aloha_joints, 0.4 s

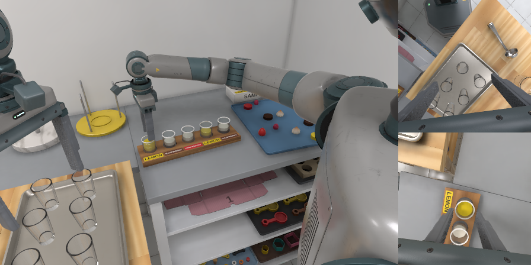R joints 75 47 -66 86 -102 101 -11, 672 -366 98, 1 0 -100, 72 -69 0, 54. L joints 108 30 -82 103 -71 103 -104, 552 113 315, 0 0 -100, 0 100 0, 128. Torso joints 693. Base. Camera 182 308 637, 33 -76 -56, -93 -37 -4
[1.881, 0.517, -1.426, 1.793, -1.238, 1.792, -1.808, 1.00, 1.303, 0.820, -1.149, 1.498, -1.777, 1.767, -0.191, 0.42, 0.693, 0.000, 0.000, 0.000]

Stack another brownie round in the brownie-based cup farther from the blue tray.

[1.881, 0.517, -1.427, 1.792, -1.239, 1.792, -1.809, 1.00, 1.258, 1.051, -1.108, 1.684, -1.709, 1.771, -0.224, 0.42, 0.693, 0.000, 0.000, 0.000]
